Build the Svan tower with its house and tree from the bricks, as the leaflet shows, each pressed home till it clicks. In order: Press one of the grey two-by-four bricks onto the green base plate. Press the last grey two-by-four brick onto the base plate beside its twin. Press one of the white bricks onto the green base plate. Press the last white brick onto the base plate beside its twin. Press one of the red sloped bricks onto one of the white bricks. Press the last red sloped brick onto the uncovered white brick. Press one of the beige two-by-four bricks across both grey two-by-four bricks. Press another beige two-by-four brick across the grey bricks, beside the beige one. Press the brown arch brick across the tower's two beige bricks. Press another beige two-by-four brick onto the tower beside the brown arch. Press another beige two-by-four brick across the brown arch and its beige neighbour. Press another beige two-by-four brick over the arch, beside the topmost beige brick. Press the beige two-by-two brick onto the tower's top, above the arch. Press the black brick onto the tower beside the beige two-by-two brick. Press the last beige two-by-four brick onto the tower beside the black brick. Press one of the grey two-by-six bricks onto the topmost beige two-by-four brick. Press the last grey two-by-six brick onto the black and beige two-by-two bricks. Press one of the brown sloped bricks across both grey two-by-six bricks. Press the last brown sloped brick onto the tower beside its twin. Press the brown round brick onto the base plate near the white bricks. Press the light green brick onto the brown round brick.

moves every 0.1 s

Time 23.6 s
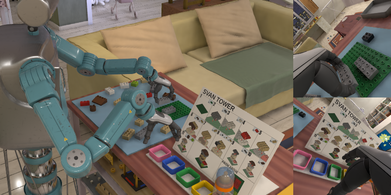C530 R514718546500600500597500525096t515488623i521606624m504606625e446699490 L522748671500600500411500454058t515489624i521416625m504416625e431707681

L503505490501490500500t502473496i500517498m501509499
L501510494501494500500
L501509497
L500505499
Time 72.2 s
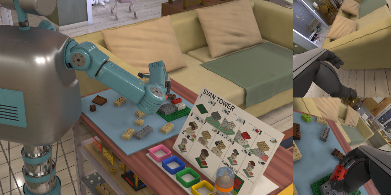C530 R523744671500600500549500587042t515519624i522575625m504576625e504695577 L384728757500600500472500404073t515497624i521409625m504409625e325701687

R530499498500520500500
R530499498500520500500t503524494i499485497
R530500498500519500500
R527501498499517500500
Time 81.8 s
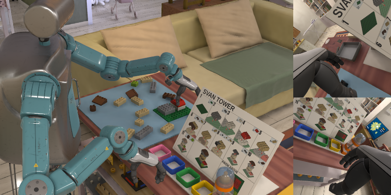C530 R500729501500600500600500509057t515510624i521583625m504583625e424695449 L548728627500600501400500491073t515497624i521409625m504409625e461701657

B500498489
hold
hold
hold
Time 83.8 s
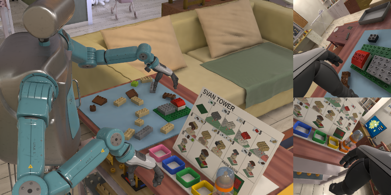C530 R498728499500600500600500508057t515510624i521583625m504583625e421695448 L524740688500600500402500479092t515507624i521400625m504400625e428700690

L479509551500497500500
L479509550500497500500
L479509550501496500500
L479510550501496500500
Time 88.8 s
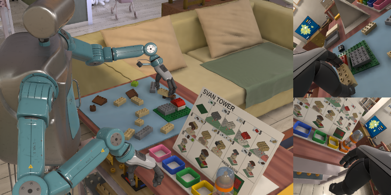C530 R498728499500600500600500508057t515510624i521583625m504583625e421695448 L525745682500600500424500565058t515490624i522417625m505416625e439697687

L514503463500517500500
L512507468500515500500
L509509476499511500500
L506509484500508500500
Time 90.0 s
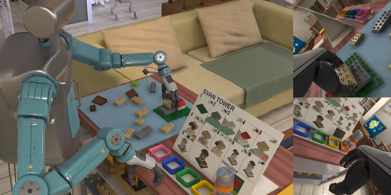C530 R498728499500600500600500508057t515510624i521583625m504583625e421695448 L529750666501600500444501583058t515490624i521417625m505416625e448699679

L500504500
L501504500
L500503500
L500503500
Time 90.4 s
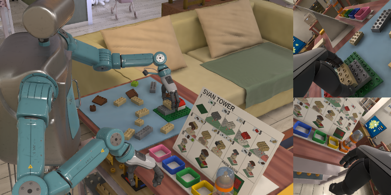C530 R498728499500600500600500508057t515510624i521583625m504583625e421695448 L529751666501600500444501583058t516490624i522417625m505416625e448699679

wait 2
L500509500
L500515500
L500518500501500501500
L499518500
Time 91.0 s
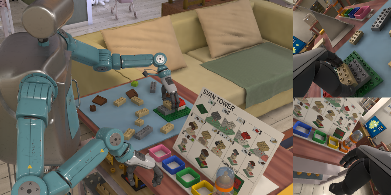C530 R498728499500600500600500508057t515510624i521583625m504583625e421695448 L529752666502600500444501583058t516490624i522418625m505417625e449700678

L499518500
hold
L499513501
L499508501
L499508500
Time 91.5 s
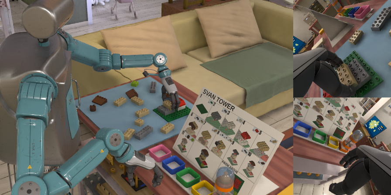C530 R498728499500600500600500508057t515510624i521583625m504583625e421695448 L530752665501600500444501583058t516490624i522418625m505417625e449700678

L499508500
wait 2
L499506500t500486499i499508499m500504499
L499504500t500499500i500501500m500501500
L499503500t500501500i500499500m500499500
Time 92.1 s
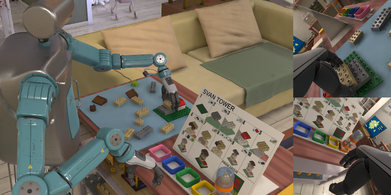C530 R498728499500600500600500508057t515510624i521583625m504583625e421695448 L529752665501600500444500583059t516491624i521417625m505417625e449700678

Lt500501500i500499500m500498500
L499502501t500501500i500498500m500498500
L500500500t500502500i500498500m500497500
L500498500t500507500i500491500m500492500
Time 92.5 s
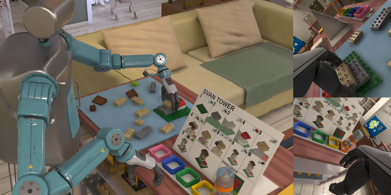C530 R498728499500600500600500508057t515510624i521583625m504583625e421695448 L529753666501600500444500583064t516493624i522415625m505414625e448700678

L500496500t500512500i500486500m500487500
L500489500t500512500i500487500m499488500
L498483498500501500500
L491484489500506500500
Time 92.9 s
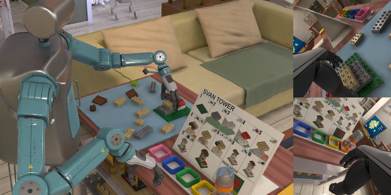C530 R498728499500600500600500508057t515510624i521583625m504583625e421695448 L529748665501600500444500583091t516506624i522400625m504401625e448699679

L483489480500511500500
L477496473500515500500e488503506
L473501469499517501500
L472504468499518501500
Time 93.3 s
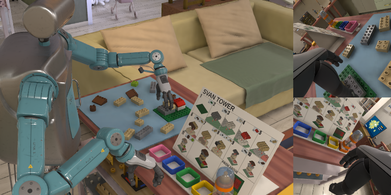C530 R498728499500600500600500508057t515510624i521583625m504583625e421695448 L520746655501600500462500592092t516507624i522399625m504400625e443700682

L472504467500518500500
L472504468500518500500
L472504468500518501500
L473504468499518501500
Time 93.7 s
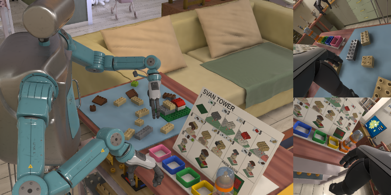C530 R498728499500600500600500508057t515510624i521583625m504583625e421695448 L508748642501600501487499599092t516507624i522399625m504400625e439704681

L473504467499518501500
L472503467500518500500
L472503467500518500500
L472504468500518501500
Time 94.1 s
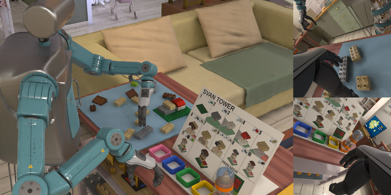C530 R498728499500600500600500508057t515510624i521583625m504583625e421695448 L496749628501600500514499599092t516507624i522399625m504400625e438707679

L474504469500518501500
L476503471499516501500
L479502475499514500500
L484502481500510500500
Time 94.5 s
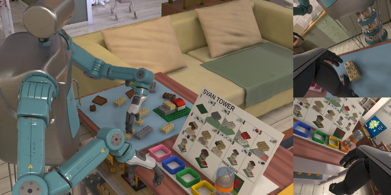C530 R498728499500600500600500508057t515510624i521583625m504583625e421695448 L485750616500600500537500593092t516507624i522399625m504400625e439709675

L489502487500507501500
L494501493500504501500
hold
hold
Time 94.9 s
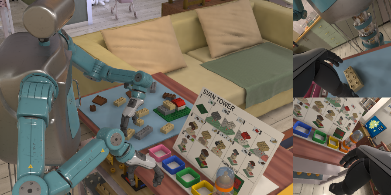C530 R498728499500600500600500508057t515510624i521583625m504583625e421695448 L482751612500600500543500590092t516507624i522399625m504400625e440710673

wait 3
L501500501
hold
L501500500
hold
hold
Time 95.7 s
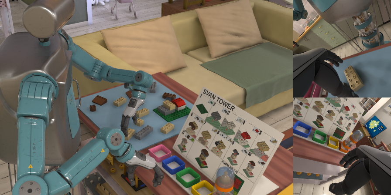C530 R498728499500600500600500508057t515510624i521583625m504583625e421695448 L482751612500600500543500590092t516507624i522399625m504400625e440710673

L497502499t500496500i499503500m500503500
L494505499500501499500t500494500i499506500m500505500
L495510499m500505500
L498514500i500502500m500501500
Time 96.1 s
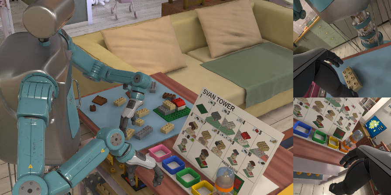C530 R498728499500600500600500508057t515510624i521583625m504583625e421695448 L481753612501600500544499590082t516502624i521405625m504404625e438711674

L500515500t499493501i500504501m500503501
L500514500t499498500i500502500m500502500
L500509500t500495500i500503500
L500504500t500492500i500505500m500503499
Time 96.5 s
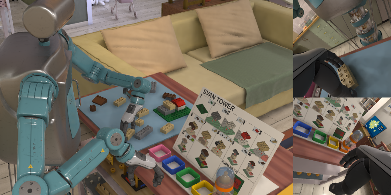C530 R498728499500600500600500508057t515510624i521583625m504583625e421695448 L481758612500600500544500590075t515498625i521408626m504407625e437712673

Lt500502500i500499500m500501500
hold
hold
Lm500499500
